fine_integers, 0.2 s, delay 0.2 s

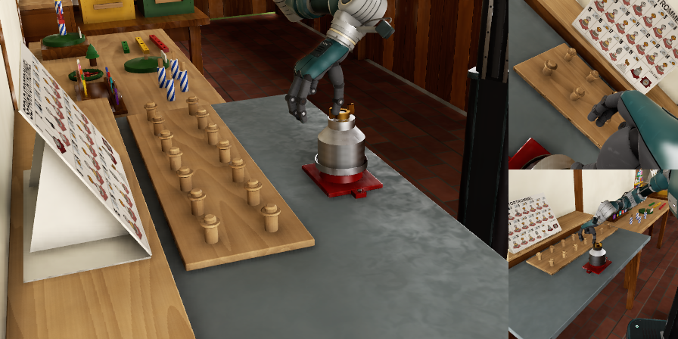R 491 -114 162, 2 -2 -100, 94 -35 2, 59, tips 19 8 124, 24 83 125, 6 83 125, -10 41 66, -21 39 60. Base. Camera 1468 655 615, -65 -63 -42, -68 73 -4
49129,-11449,16243,25627,17758,29,5931,1861,841,12401,2372,8260,12533,640,8285,12513,-1026,4067,6560,-2150,3869,5963,0,0,0

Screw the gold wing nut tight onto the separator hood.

46396,-13359,16257,25613,17749,28,5427,1449,1377,12406,2366,8238,12526,636,8272,12513,-1028,4059,6548,-2108,3859,5917,-13,-2,-2
